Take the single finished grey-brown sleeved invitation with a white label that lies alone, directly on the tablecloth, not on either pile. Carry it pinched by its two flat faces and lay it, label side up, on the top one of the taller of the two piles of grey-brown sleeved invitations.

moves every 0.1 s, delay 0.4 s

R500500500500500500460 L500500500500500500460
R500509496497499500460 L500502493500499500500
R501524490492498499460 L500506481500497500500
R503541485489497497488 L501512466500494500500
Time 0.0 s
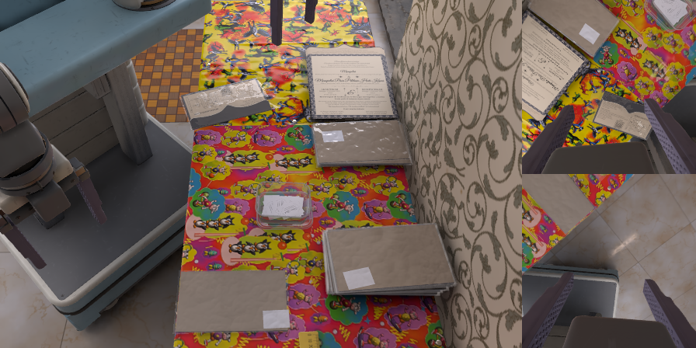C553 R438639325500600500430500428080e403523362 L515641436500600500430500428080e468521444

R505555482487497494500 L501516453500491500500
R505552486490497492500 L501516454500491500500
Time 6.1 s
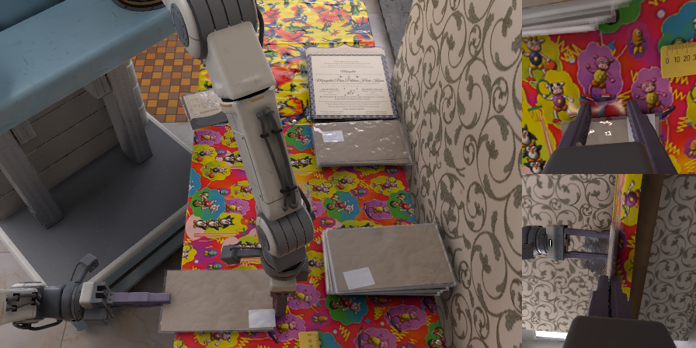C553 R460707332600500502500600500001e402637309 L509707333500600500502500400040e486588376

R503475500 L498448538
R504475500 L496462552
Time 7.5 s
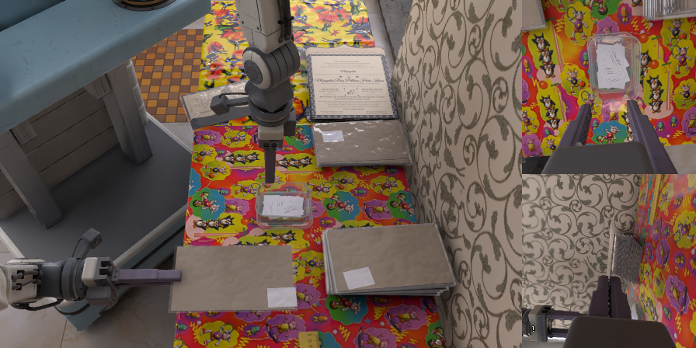C553 R469683332600500502500600500001e414615306 L504677385500600499502499400040e488545402

hold
hold
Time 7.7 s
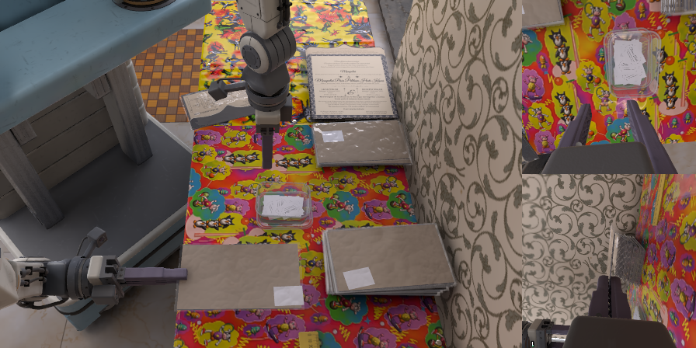C553 R471682332600500502500600500001e418613307 L503677392500600499501499400040e489543406

R513500502
R527500505
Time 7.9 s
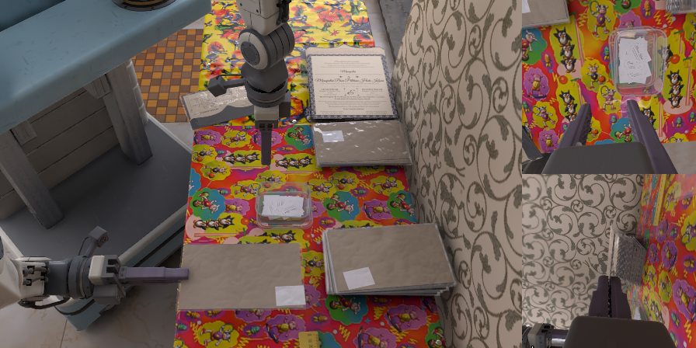C553 R471682332600500502500600500001e419613307 L502677393500600500501500400040e489542407

R545501509500499500500
R557501511
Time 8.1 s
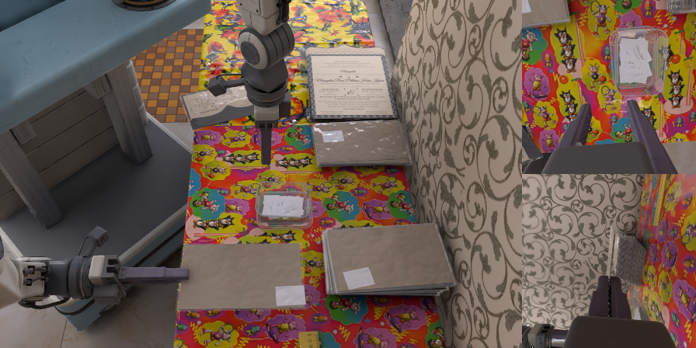C553 R471682332600500502500600500001e419613307 L502677393500600500502500400040e489542407

R565501513500498500500
R567500514
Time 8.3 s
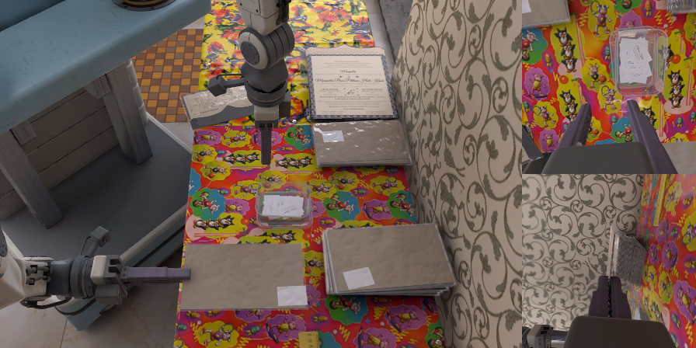C553 R473682333600500502500600500001e420613308 L502677393500600500502500400040e489542407

R568500514500498500500
R568500513
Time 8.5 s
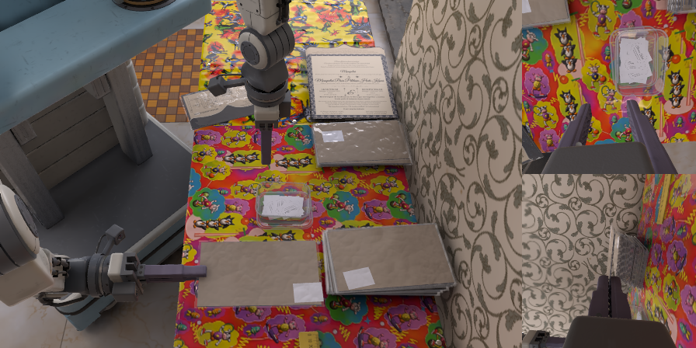C553 R481682334600500503500600500001e427612312 L502677393500600500502500400040e489542407

R568500513500499500500
R566502513500499500500
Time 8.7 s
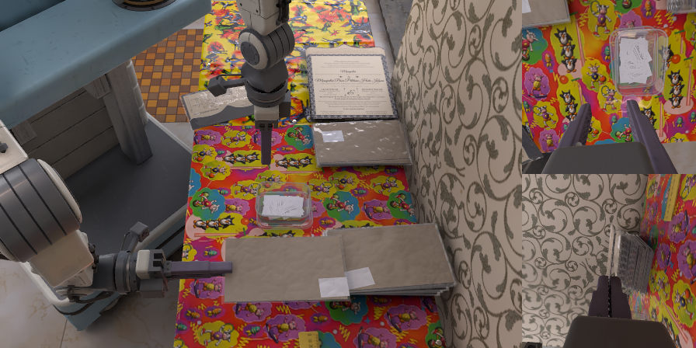C553 R492682336600500504500600500001e437611319 L502677393500600500502500400040e489542407

R556507511
R542513508
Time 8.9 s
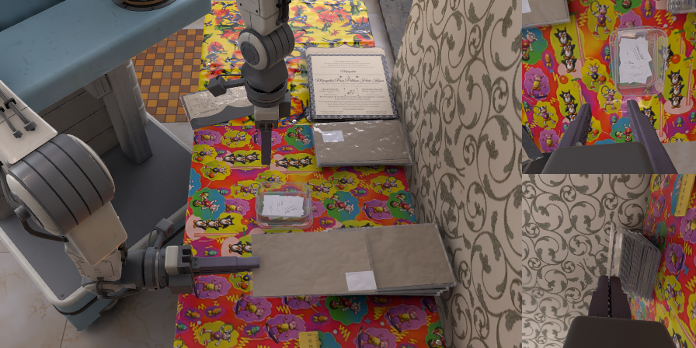C553 R505683339600500506500600500001e448610331 L502677393500600500501500400040e489542407

R525515504
R512514502
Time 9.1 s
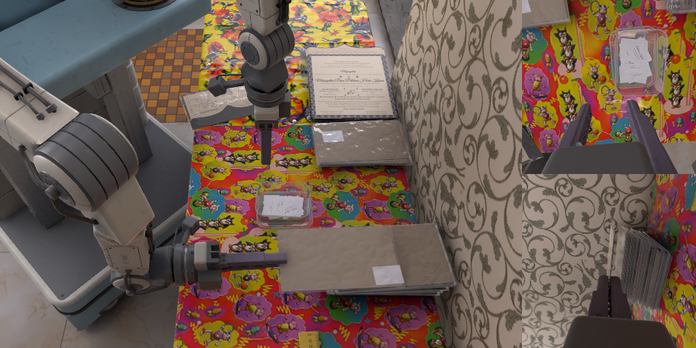C553 R517683341600500506500600500001e453609337 L502677393500600500502500400040e489542407

hold
R500505500
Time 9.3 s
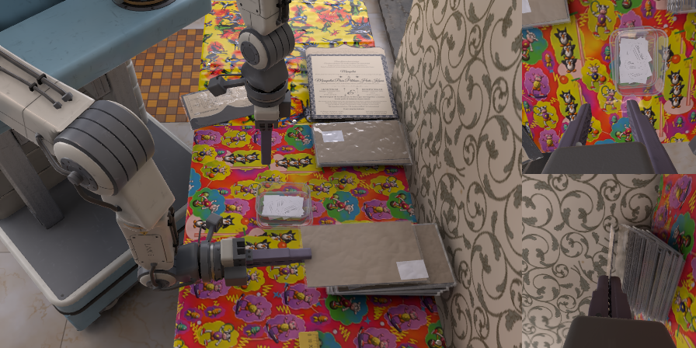C553 R523684343600500507500600500001e455610340 L502677393500600500502500400040e489542407

hold
hold
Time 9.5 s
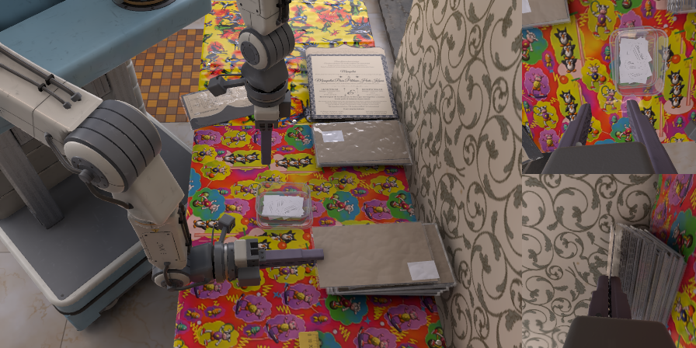C553 R528687343600500507500600500001e456614344 L502677393500600500502500400040e489542407

hold
R500499500500500500519
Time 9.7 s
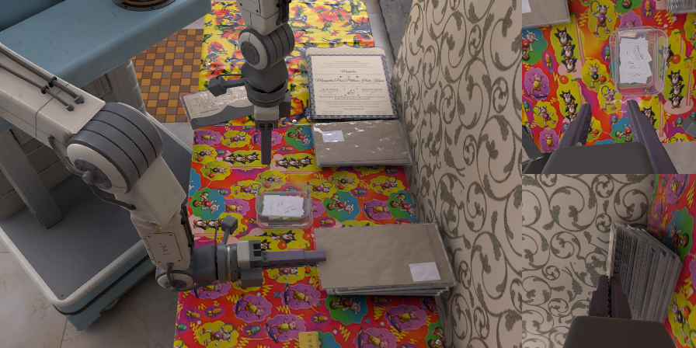C553 R528688344600500506500600500001e456615344 L502677393500600500502500400040e489542407

hold
hold
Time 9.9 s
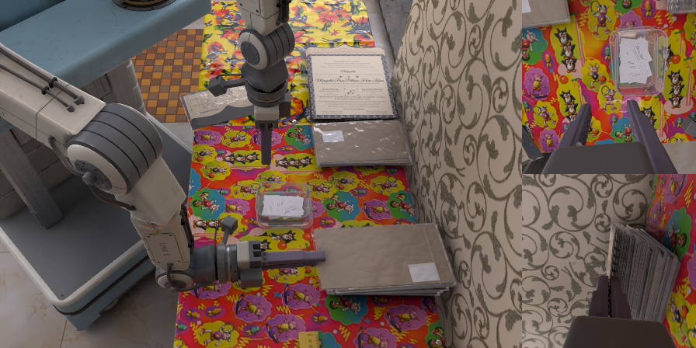C553 R528688343600500506500600500001e456615344 L502677393500600500502500400040e489542407

R500500500
R498500500
R488500499
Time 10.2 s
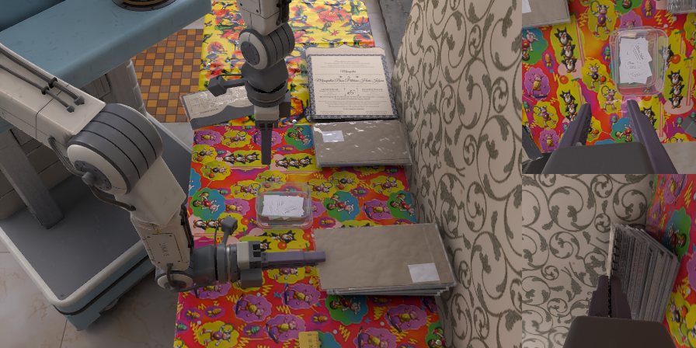C553 R528688343600500506500600500009e456615344 L502677393500600500502500400040e489542407

R479499499
R481493499
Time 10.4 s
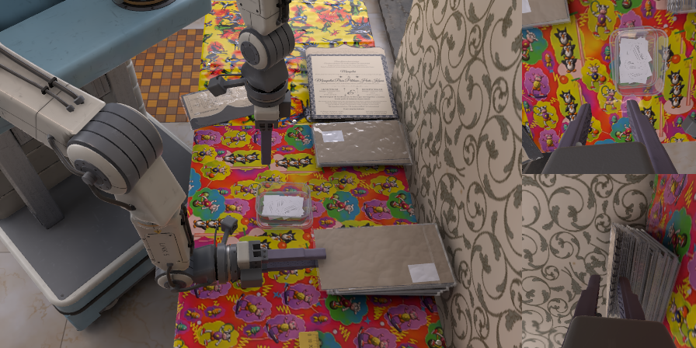C553 R528688343600500506500600500020e456615344 L502677393500600500502500400040e489542407

R491487500
R504488500
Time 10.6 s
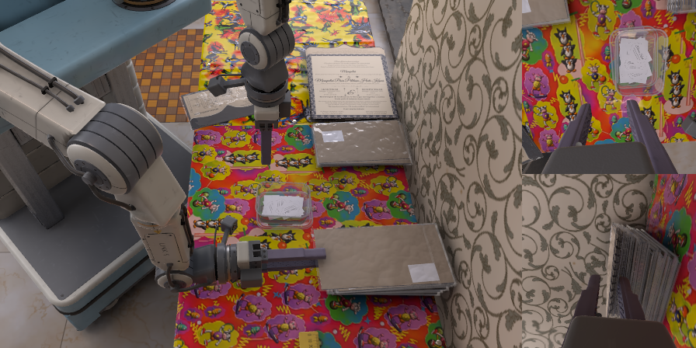C553 R528688343600500506500600500020e456615344 L502677393500600500502500400040e489542407

R513492500
R518497501
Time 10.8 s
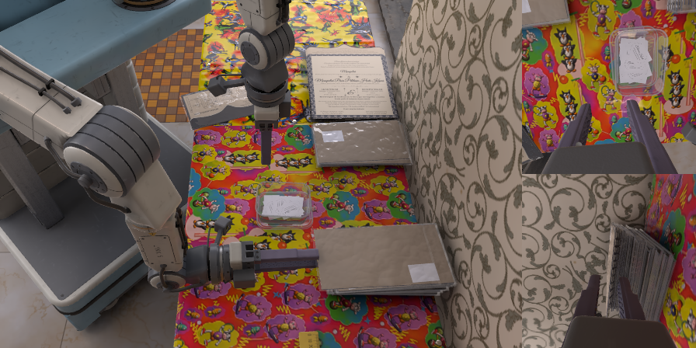C553 R523687343600500506500600500020e455614342 L502677393500600500502500400040e489542407

R518499501
R513500501
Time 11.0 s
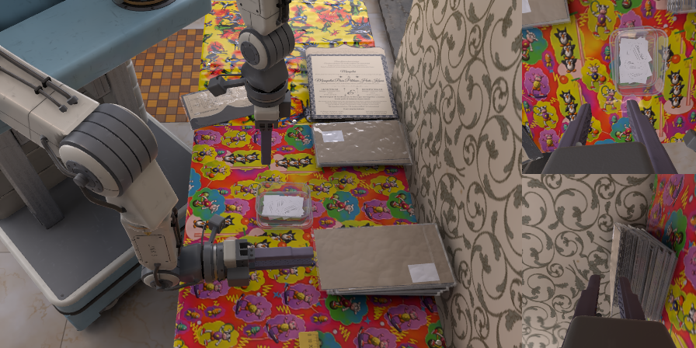C553 R523685343600500506500600500020e455613341 L502677393500600500502500400040e489542407

hold
hold
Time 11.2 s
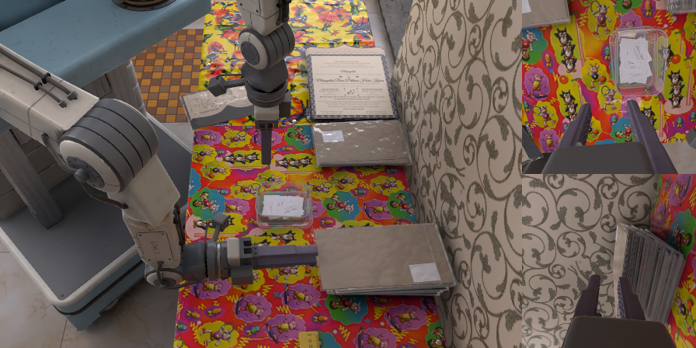C553 R525684343600500506500600500020e455611342 L502677393500600500502500400040e489542407

R501500500
hold
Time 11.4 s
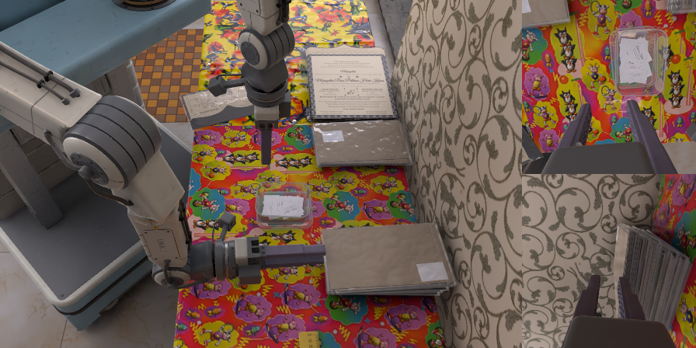C553 R528684343600500506500600500020e456611343 L502677393500600500502500400040e489542407

hold
R496499500500500501520
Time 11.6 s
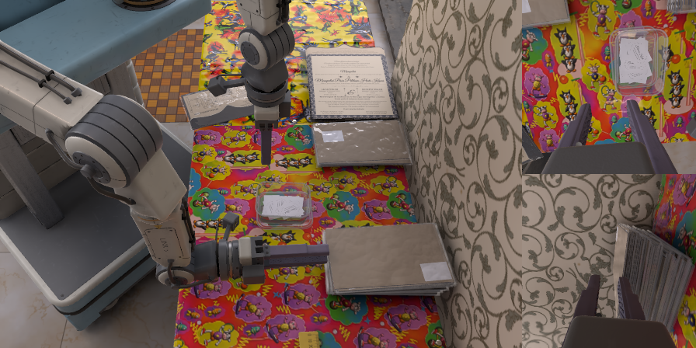C553 R529684343600500506500600500020e456612344 L502677393500600500502500400040e489542407

R479495499500500505500
R460490497499500510500
R447482496499500513500
R446476497499500514500
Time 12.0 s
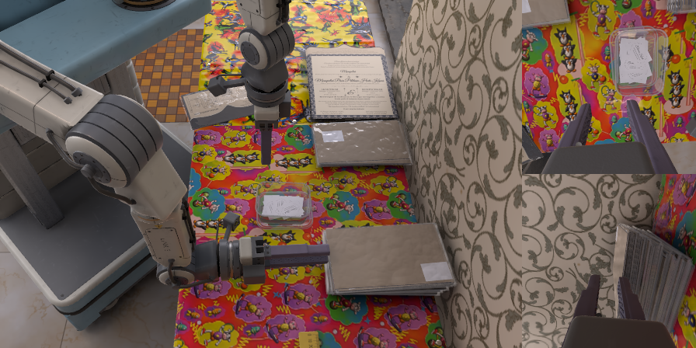C553 R529684343600500506500600500020e456612344 L502677393500600500502500400040e489542407

R460480499
R478487500500499506500
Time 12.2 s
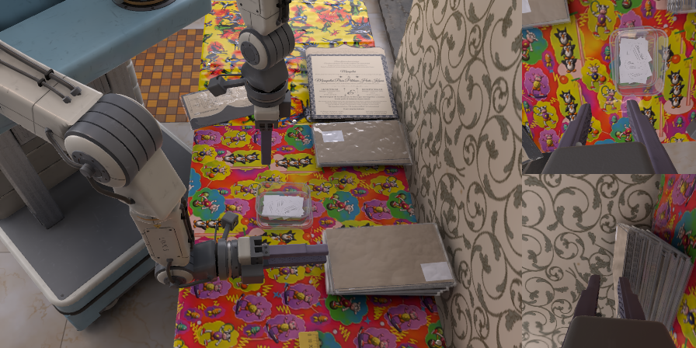C553 R527684343600502506498600500020e456610343 L502677393500600500502500400040e489542407

hold
hold
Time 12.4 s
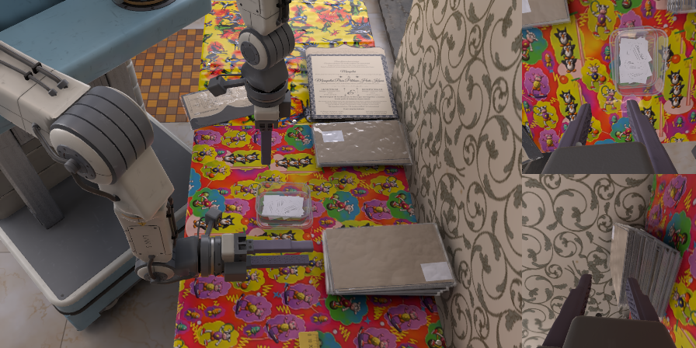C553 R519682342599509506491600499040e455603339 L502677393500600500502500400040e489542407

R500500500500500500500
R500500500
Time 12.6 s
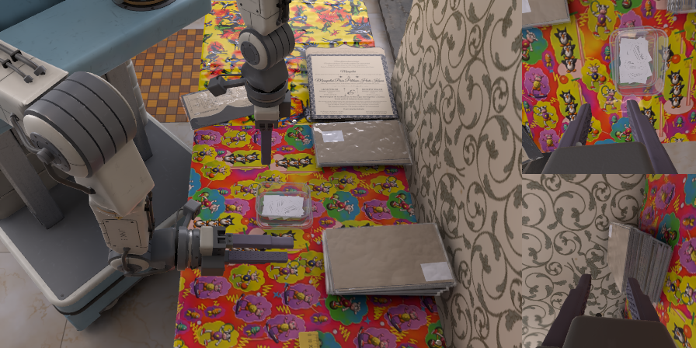C553 R511678342599516506484599499040e452594336 L502677393500600500502500400040e489542407

hold
hold
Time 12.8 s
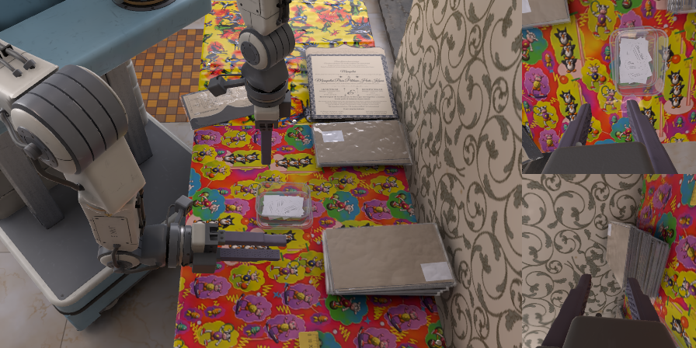C553 R509677342598518506482598499040e451592335 L502677393500600500502500400040e489542407

hold
hold
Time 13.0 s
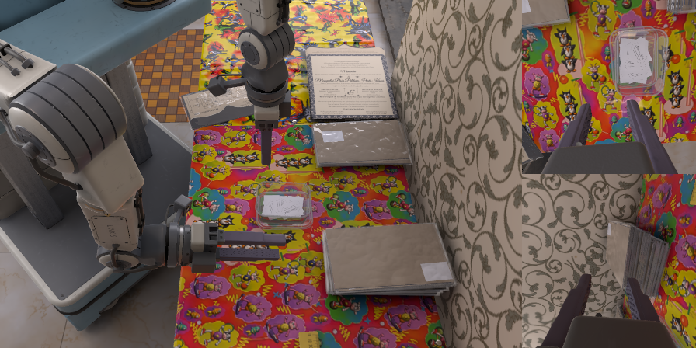C553 R509677342598518507482598499040e451592335 L502677393500600500502500400040e489542407

hold
hold
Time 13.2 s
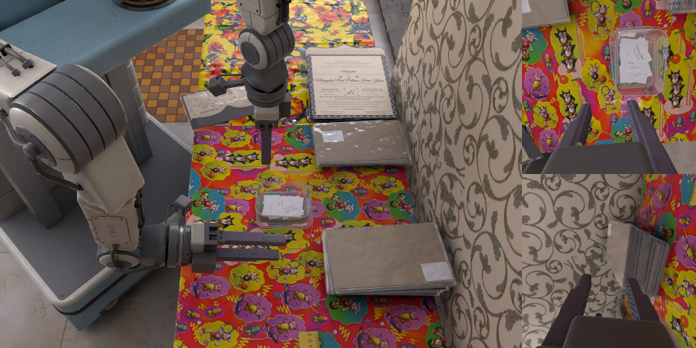C553 R509677342598518506482598499040e451592335 L502677393500600500502500400040e489542407

hold
hold
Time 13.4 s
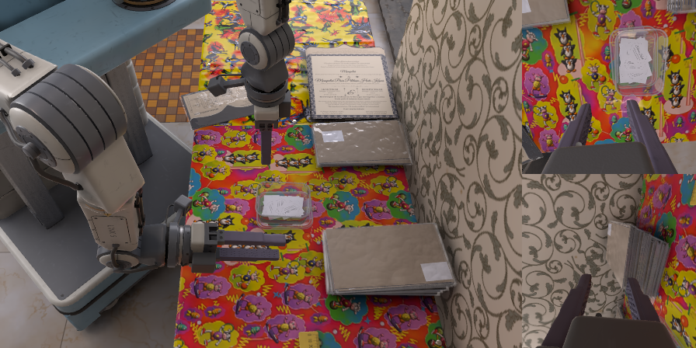C553 R509677342598518506482598499040e451592335 L502677393500600500502500400040e489542407

hold
hold
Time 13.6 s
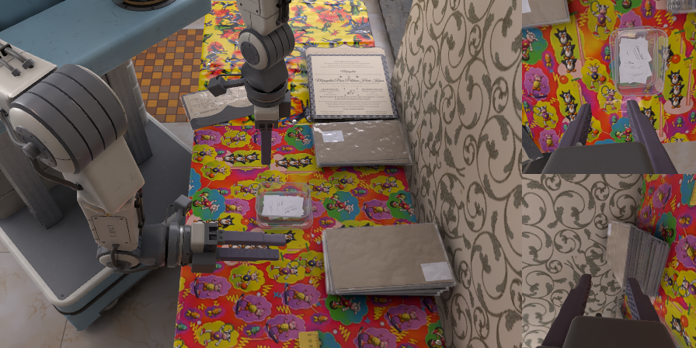C553 R509677342598518506482598499040e451592335 L502677393500600500502500400040e489542407

done
